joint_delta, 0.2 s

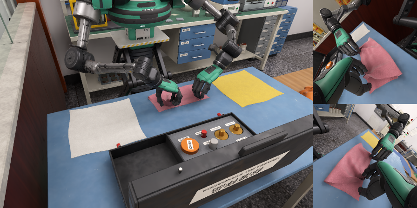R joints 30 28 -36 100 68 -79 -53, 420 -44 32, 0 5 -100, -2 100 5, 34, tips 15 22 124, 21 71 126, 4 71 125, -13 72 122, -28 74 109. L joints 37 50 -48 103 86 -66 -55, 419 129 32, 1 -2 -100, -3 100 -2, 34, tips 15 -22 125, 21 -71 125, 4 -71 125, -12 -72 121, -28 -74 109. Torso joints 281. Base. Camera 1025 -368 546, -72 33 -61, 41 91 1

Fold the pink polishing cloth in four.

R500503503500504498497505t500499500i500501500m500501500r500502500l501502500 L498505503501504499496505t500502500i500499500m500498500r500499500l501498500 B500500500
